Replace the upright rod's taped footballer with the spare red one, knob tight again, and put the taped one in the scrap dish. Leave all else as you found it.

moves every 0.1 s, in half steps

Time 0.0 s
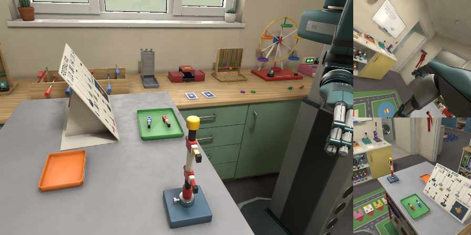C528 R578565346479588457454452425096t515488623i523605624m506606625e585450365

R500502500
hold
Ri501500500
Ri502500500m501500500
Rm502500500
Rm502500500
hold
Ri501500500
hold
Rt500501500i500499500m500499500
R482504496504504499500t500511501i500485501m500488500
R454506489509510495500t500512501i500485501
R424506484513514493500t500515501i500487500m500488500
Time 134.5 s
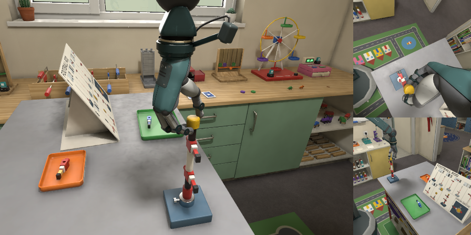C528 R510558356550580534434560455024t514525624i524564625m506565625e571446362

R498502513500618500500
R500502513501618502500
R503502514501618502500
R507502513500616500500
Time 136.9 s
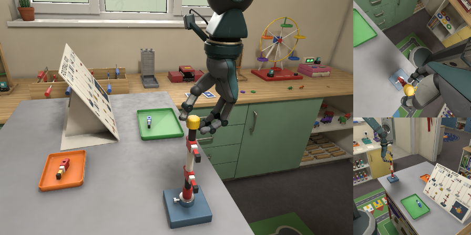C528 R512558357443580481576560526038t515520624i524573626m506573625e579433362

R499502504500470500500
R496500508500442500500
R494500508500420500500
R492502507500406500500
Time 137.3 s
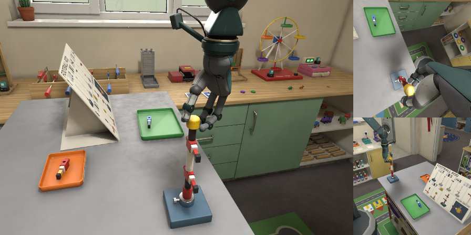C528 R512558357458580457556560557038t515520624i524573626m506573625e579433364

R492504507500398500500
R491502505500396500500
R489502504500394500500
R488502502500394500500
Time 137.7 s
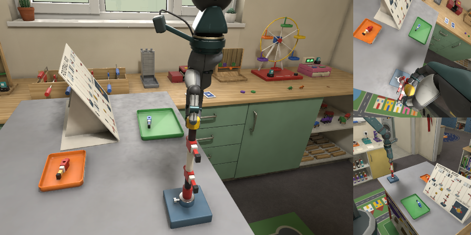C528 R511558358500580440501560580038t515520624i524573626m506573625e577436367

R489502498500392500500
R490502495500390500500
R492502494501388502500
R493502492501388502500
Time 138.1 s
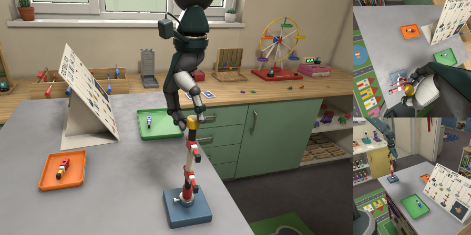C528 R510558357543580458443560556038t515520624i524573626m506573625e574441368

R494502489500386500500
R495502487500384500500
R497502486500384500500
R500502487500382500500
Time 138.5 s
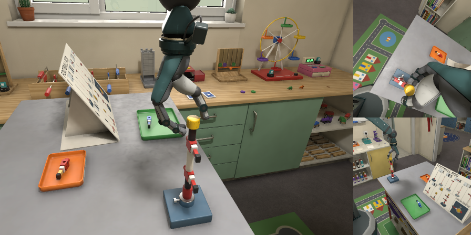C528 R510558356560580498420560502038t515520624i524573626m506573625e571445365

R504500488500382500500
R507502489500382500500
R509502490500382500500
R511502494500382500500
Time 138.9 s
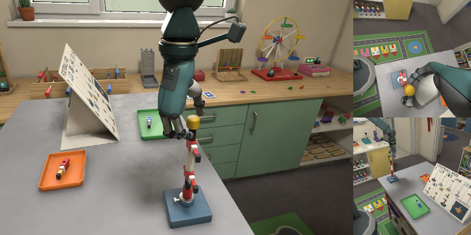C528 R510558356535580549454560435038t515520624i524573626m506573625e572446360

R513502495500384500500
R514500497500384500500
R513500500500386500500
R511502502500386500500
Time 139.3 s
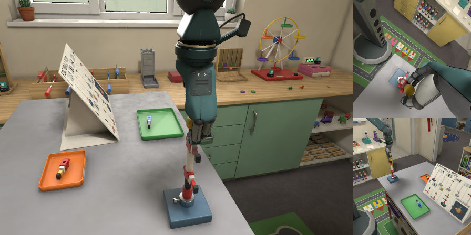C528 R511558356492580560510560421038t515520624i524573626m506573625e574441358

R512502504500388500500
R511502507500390500500
R510502509500392500500
R506502511499396498500
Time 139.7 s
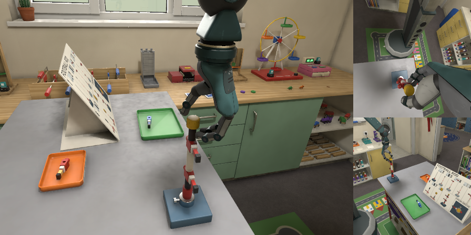C528 R512558356451580535564561453038t515520624i524573626m506573625e577436358

R505502509501408497500
R503502508500424500500t500506500i500494500m500495500
R501500504500456500500
R501502502500484500500i500494500m500495500
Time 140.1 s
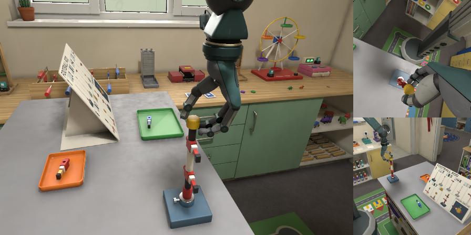C528 R512558356440580505580560493029t515524625i524568626m506569625e579434360

R500502500t500499500i500494500m500495500
Rt500499500i500493500m501495500
Ri500499500m501495500
Ri500500499m500495500
Rt500506499i499494498m500498499
Rt501510498i499491498m499497498
Rt501511498m500497498
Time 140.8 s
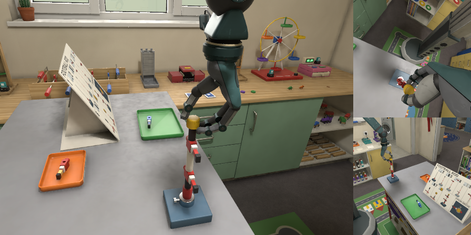C528 R512558356440580505580560493025t515524624i524564626m506565625e579434360

Rm500496498
hold
Rt500509498
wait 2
R499502498500530500500
R498502494500562500500
R497502491500586500500
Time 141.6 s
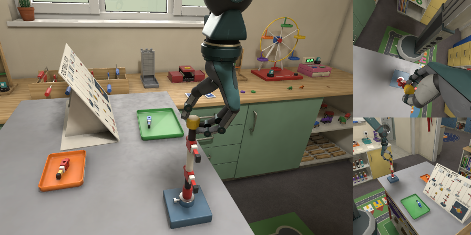C528 R512558357441580514578560482024t514525624i524564626m507565625e578435359

R494502489500598500500t503509498
R492500490500606500500
R489502493500610500500
R488502496500612500500t503511497i498492497m499495498
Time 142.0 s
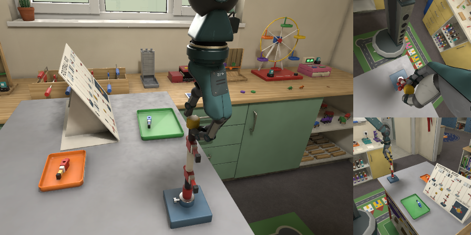C528 R511558356471580553539560430024t515525624i524564626m507565625e576439357

R489502498500612500500i498491497m499494498
R487502500501614502500t502513497i498490497
R488500502501616502500
R489500506501616502500
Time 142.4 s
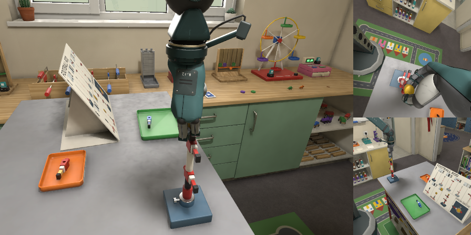C528 R511558356514580559483560422024t515525624i524564626m506564625e572444359

R490502508500616500500
R491502512500618500500
R494502513501618502500
R496500514501620502500
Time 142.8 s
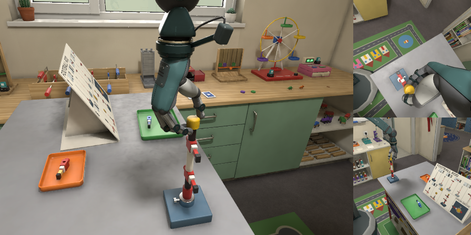C528 R510559356554580528430561463024t515525624i524564626m506564625e571446363

R501500515500618500500
R503502514500618500500
R507502513500616500500
R508500512501614502500
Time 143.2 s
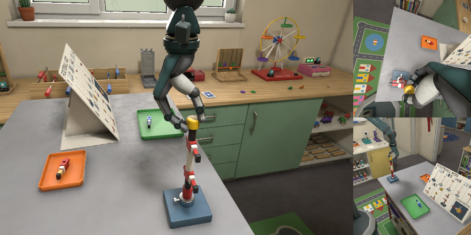C528 R510559357554580472430560537024t515525624i524564626m506564625e572443367

R510502509500614500500
R513500508500612500500
R515502505500610500500
R513502502500608500500
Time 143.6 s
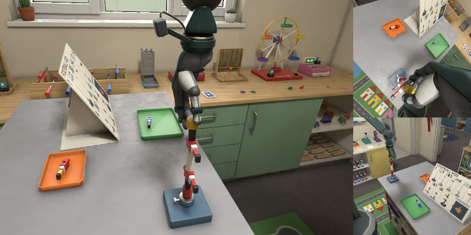C528 R511559358515580442479560577024t516525624i524564626m506564625e575438368

R513500500500608500500
R514500497500606500500
R513502495500604500500
R511502494499604498500
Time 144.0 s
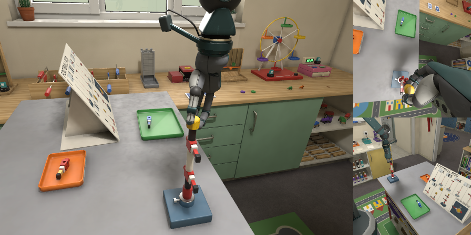C528 R511559357470580448539560569024t516525624i524564626m506564625e578434366

R510500492499602498500
R507500491500590500500
R504500492500572500500t500509498i499493498m500496499
R502500495500542500500t500503500i500498500m500499500
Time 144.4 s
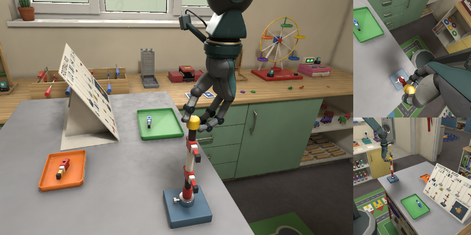C528 R512559357446580474571561535024t516525624i524564626m506564625e579433362

R501502497500516500500t500499500i500501500m500501500
Rt500497500i500503500m500503500
R500502500t500495500i499505500m500505500
Rt500494500i499510499m500508500
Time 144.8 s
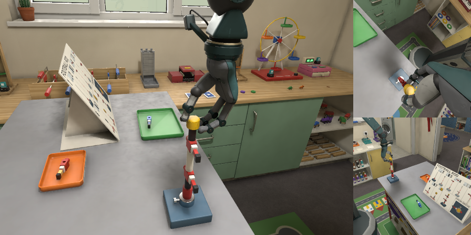C528 R512559357443580481575561526030t515522624i524567626m506567625e579433362

Rt500497500i499507499m500506500
Rt500501500i500504499
R501502502500496500500t500502500m501501500
R499502504500472500500i500499500
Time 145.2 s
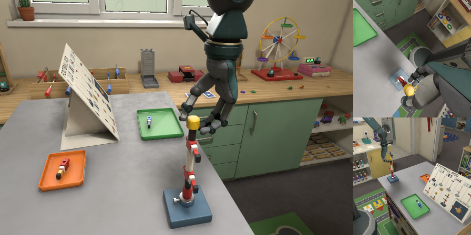C528 R512559357443580480575560527038t515520624i524574625m506573625e579433362

R498500507500442500500
R494500508500418500500
R492502507500404500500
R492502507500398500500
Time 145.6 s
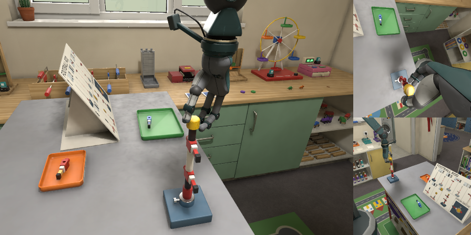C528 R512558357458580457556560557037t515521624i524573625m507573625e578434365

R491502505500396500500
R489502504500396500500
R488502502500394500500
R489502498500392500500
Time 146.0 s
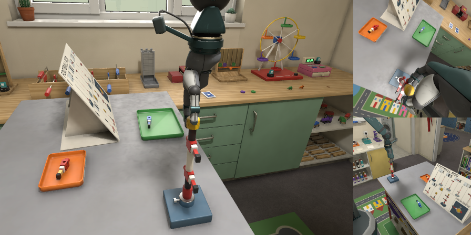C528 R511558358499580440501560580037t515521624i524573625m507573625e576437368

R490502495500390500500
R491502493500388500500
R493502492500388500500
R492502490501386502500
